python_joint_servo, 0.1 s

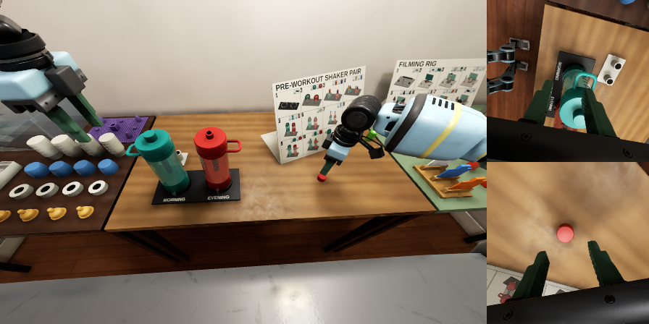R joints 109 55 -94 101 86 -82 -6, 502 -312 79, 0 0 -100, -78 62 0, 52. L joints 133 56 -87 105 107 -106 -38, 457 299 306, 0 0 -100, 100 0 0, 39. Torso joints 435. Base. Camera 175 -5 520, 63 -4 -77, -6 -100 0
right.servo_j([1.900, 0.965, -1.648, 1.755, 1.499, -1.440, -0.099])
right.gripper.move(0.052)
left.servo_j([2.326, 0.979, -1.516, 1.834, 1.859, -1.847, -0.667])
left.gripper.move(0.039)
torso.move(0.435)
base.move(0.000, 0.000, 0.000)

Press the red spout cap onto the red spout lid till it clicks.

right.servo_j([1.858, 0.975, -1.657, 1.749, 1.469, -1.398, -0.104])
